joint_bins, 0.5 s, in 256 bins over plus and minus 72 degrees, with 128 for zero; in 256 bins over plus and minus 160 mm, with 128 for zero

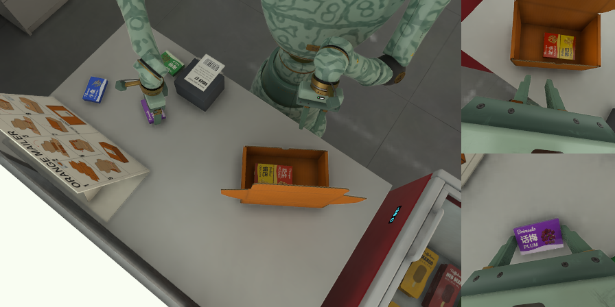R joints 4 75 -23 108 78 -84 113, 360 -488 17, 11 -18 -98, -86 -50 0, 89. L joints 29 0 -53 119 56 -148 107, 404 -6 124, 50 -5 -86, -8 -100 1, 30. Torso joints 355. Base. Camera 795 -188 970, -31 -3 -95, -13 99 1

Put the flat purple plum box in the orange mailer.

128 128 128 128 128 128 128 192 128 128 128 128 128 128 128 69 128 128 128 128
